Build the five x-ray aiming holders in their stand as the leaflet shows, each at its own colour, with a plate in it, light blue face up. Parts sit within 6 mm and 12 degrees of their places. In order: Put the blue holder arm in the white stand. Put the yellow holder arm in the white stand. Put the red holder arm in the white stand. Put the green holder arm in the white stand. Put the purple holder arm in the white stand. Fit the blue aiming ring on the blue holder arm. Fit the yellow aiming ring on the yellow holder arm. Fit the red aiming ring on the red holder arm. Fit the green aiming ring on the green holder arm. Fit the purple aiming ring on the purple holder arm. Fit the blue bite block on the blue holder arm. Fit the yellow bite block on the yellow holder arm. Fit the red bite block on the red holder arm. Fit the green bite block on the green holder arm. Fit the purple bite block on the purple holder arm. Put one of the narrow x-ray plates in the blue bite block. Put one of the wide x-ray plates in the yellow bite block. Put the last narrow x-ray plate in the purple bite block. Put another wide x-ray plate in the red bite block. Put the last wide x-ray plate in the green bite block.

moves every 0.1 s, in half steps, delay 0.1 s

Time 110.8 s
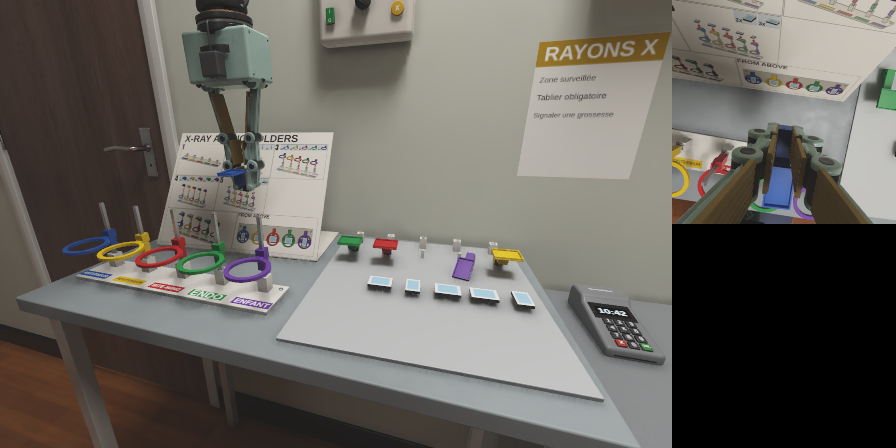C518 R447522398502600502597498474015e419352319

R392496495
R392498495
R392502495499498506500
R392506495
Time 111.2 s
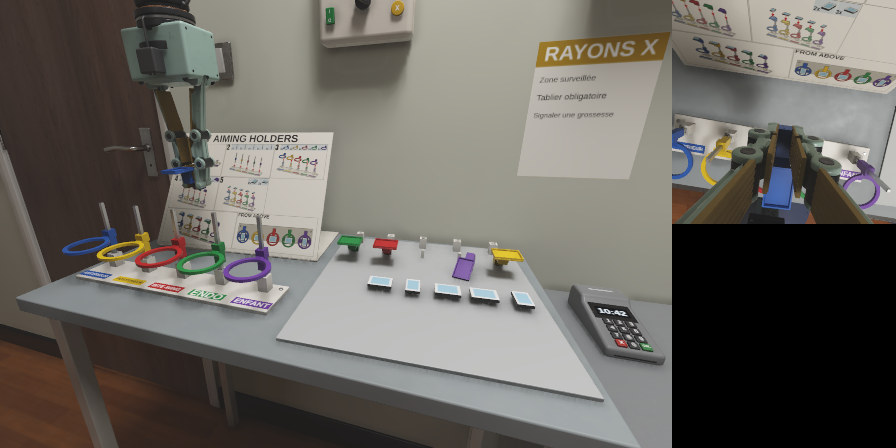C518 R423522397503600502597498475015e408350317

R391508496
R391508496
R394508497
R397508494
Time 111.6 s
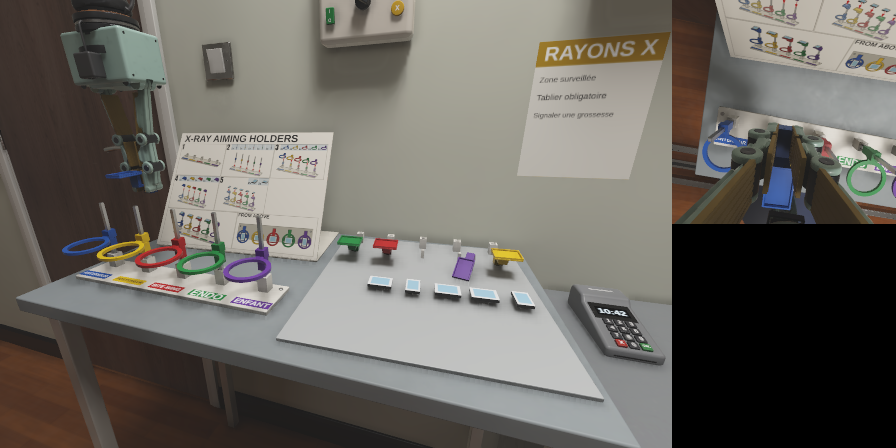C518 R402523396503600502597498475015e398350317

R407508494
R422508497
R444504500
R464502500
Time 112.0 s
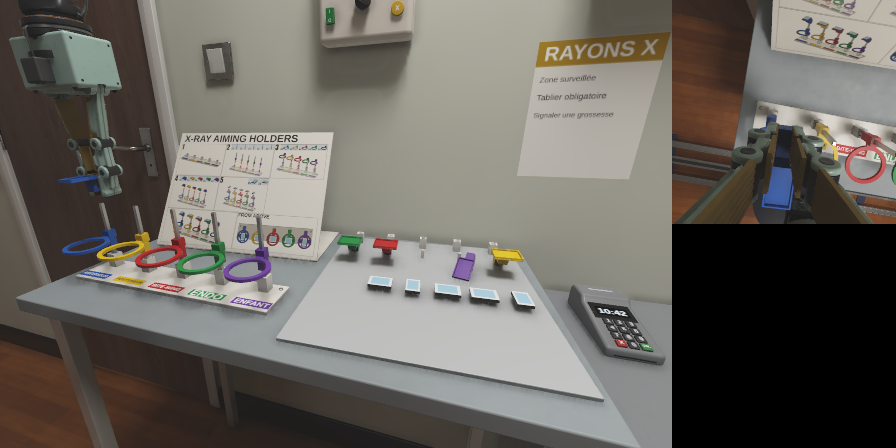C518 R385524396502600502597498475015e391350318

R482502499
hold
hold
hold
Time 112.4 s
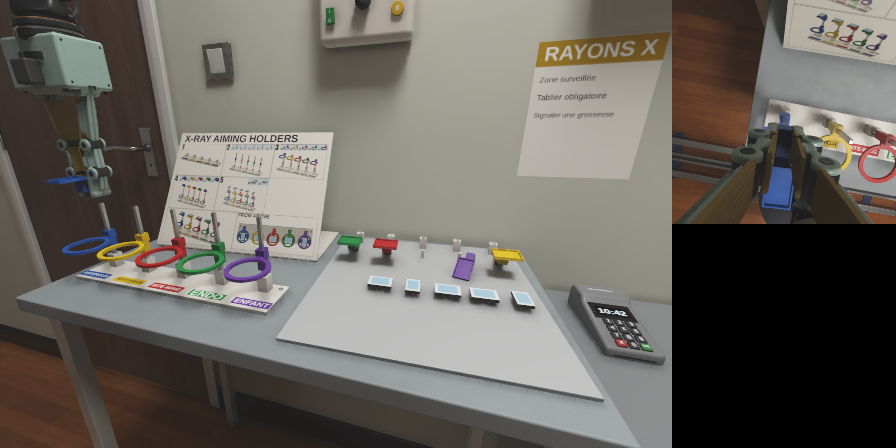C518 R383525395500600502597500475015e390350318

R501508502
R500516500502500499500
R498518501
R500514500
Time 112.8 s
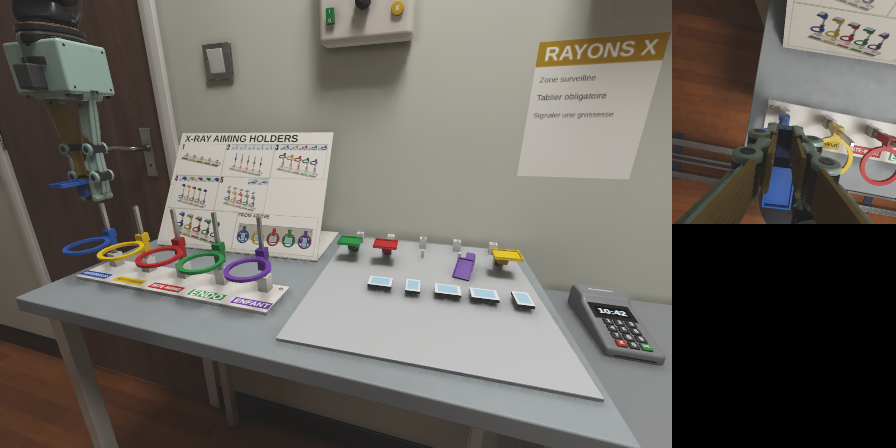C518 R383528396501600503597500475015e390351320

R500514500503496498500
R500514500505494496500
R500514500504492495500
R500512500502492493500
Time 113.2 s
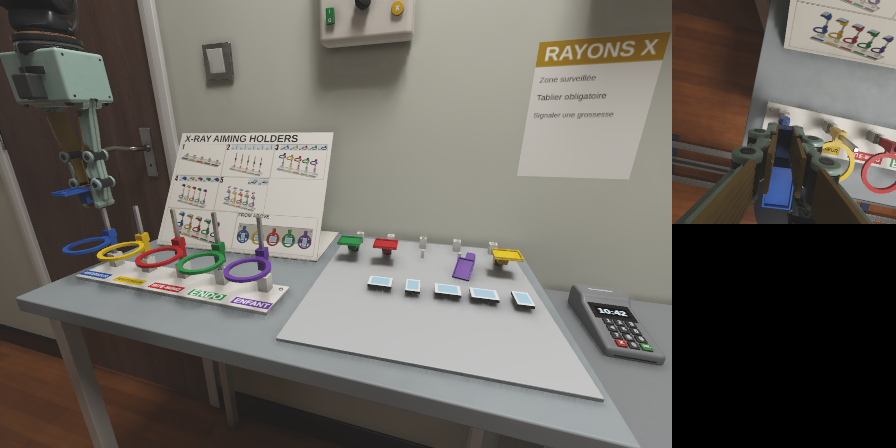C518 R383531396503600505598498480015e389352322

R497506500503496490500
R497502500505498486500
hold
hold
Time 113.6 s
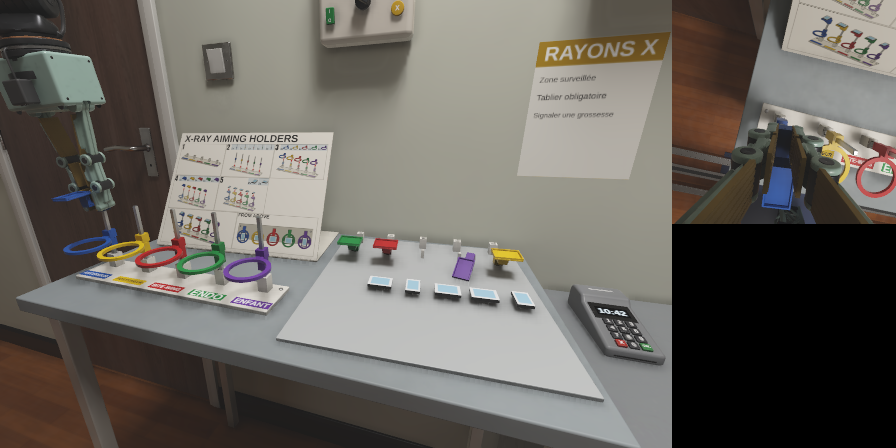C518 R383531395510599507598492481015e386352322

hold
R500502500500500500517
hold
hold
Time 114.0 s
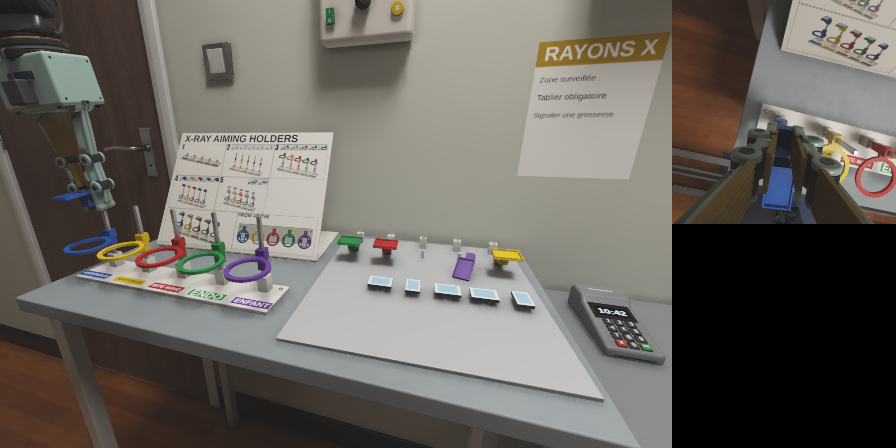C518 R383532396510599507598492481027e386352322

hold
hold
hold
R500480500
R500456500
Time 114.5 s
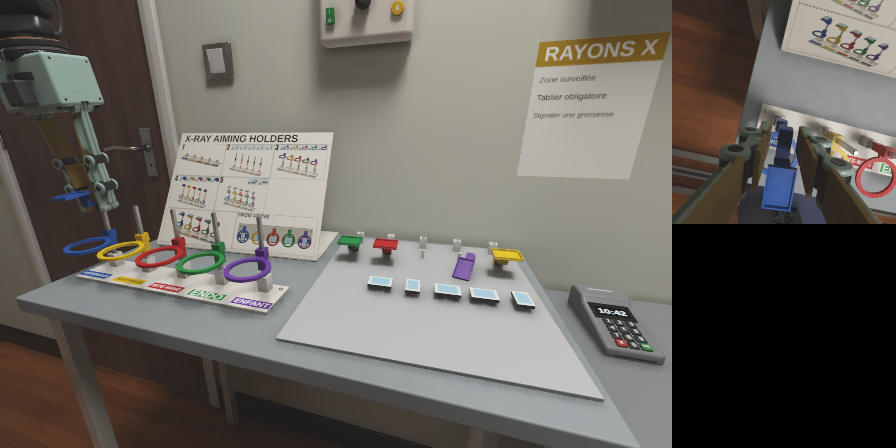C518 R383531395510599507598492481032e386351320

R502428499
R501414502
R507416499
R518432501
